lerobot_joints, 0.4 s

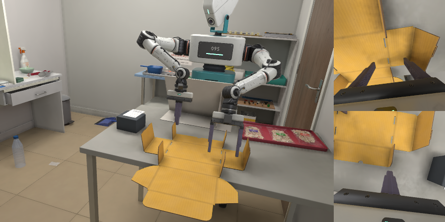R joints 101 28 -123 104 80 -58 -102, 478 -126 57, 20 0 -98, 2 -100 0, 0. L joints 81 15 -102 56 72 -58 -129, 682 130 41, 40 1 -92, -3 100 0, 105. Torso joints 388. Base. Camera 1628 119 531, -91 -24 -33, -28 96 6
{"right_j1.pos": 101.1, "right_j2.pos": 27.9, "right_j3.pos": -123.2, "right_j4.pos": 104.2, "right_j5.pos": 80.3, "right_j6.pos": -57.7, "right_j7.pos": -101.9, "right_grip.pos": 0, "left_j1.pos": 81.4, "left_j2.pos": 15.1, "left_j3.pos": -101.9, "left_j4.pos": 56.0, "left_j5.pos": 71.9, "left_j6.pos": -57.7, "left_j7.pos": -129.0, "left_grip.pos": 82, "t1.pos": 388.3, "forward.pos": 0.0, "left.pos": 0.0, "turn_left.pos": 0.0}

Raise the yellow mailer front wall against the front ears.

{"right_j1.pos": 100.6, "right_j2.pos": 27.8, "right_j3.pos": -123.3, "right_j4.pos": 104.0, "right_j5.pos": 79.9, "right_j6.pos": -57.3, "right_j7.pos": -101.9, "right_grip.pos": 0, "left_j1.pos": 80.8, "left_j2.pos": 14.6, "left_j3.pos": -101.8, "left_j4.pos": 54.7, "left_j5.pos": 71.7, "left_j6.pos": -56.7, "left_j7.pos": -129.5, "left_grip.pos": 82, "t1.pos": 388.3, "forward.pos": 0.0, "left.pos": 0.0, "turn_left.pos": 0.0}
